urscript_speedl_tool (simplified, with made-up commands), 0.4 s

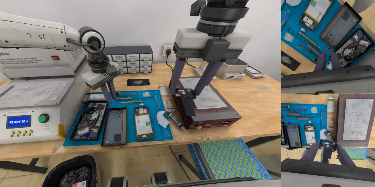R 145 212 222, 0 100 0, 100 0 -6, 70. L -140 345 299, 1 100 0, -61 0 -79, 17. Base. Head -5 46. Camera 417, 0 72 70, 100 0 0

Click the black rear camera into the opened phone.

right: speedl(in_tool([0.000, 0.000, 0.000, 0.00, 0.00, 0.00]), a=5)
right: rq_move(122)
left: speedl(in_tool([-0.013, 0.001, 0.069, 0.00, 0.01, -0.07]), a=5)
left: rq_move(221)
set_base([0.000, 0.000, 0.000])
set_head([0.00, 0.00])
